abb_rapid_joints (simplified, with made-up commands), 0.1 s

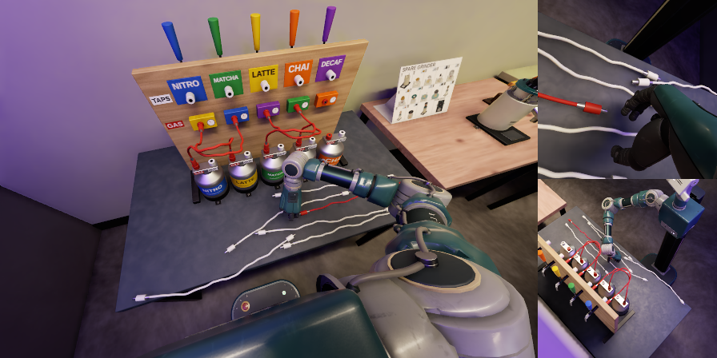R joints 36 50 -61 103 73 -90 -117, 395 -200 56, 30 -8 -95, -90 30 -31, 46, tips 15 16 124, 24 77 126, 6 78 125, -10 41 66, -22 39 59. Torso joints 730. Base. Head -16 56. Camera 121 -24 719, 54 -15 -83, -28 -96 0
MoveAbsJ [36.1,50.4,-60.9,102.9,73.1,-89.8,-117.0], v10, fine, tool0;
g_MoveTo 46.4;
Set_thumb [14.8,16.1,124.2];
Set_index [24.0,77.4,125.5];
Set_middle [6.4,77.6,125.4];
Set_ring [-10.1,40.7,66.0];
Set_little [-21.7,39.5,59.3];
Set_torso [729.9];
Set_base [0.0,0.0,0.0];
Set_head [-16.2,56.0];

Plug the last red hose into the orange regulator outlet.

MoveAbsJ [37.4,50.2,-61.3,94.7,81.3,-94.6,-133.9], v400, fine, tool0;
g_MoveTo 46.1;
Set_thumb [14.2,16.1,124.0];
Set_index [23.4,76.9,125.5];
Set_ring [-10.1,40.7,66.1];
Set_little [-21.5,39.5,59.3];
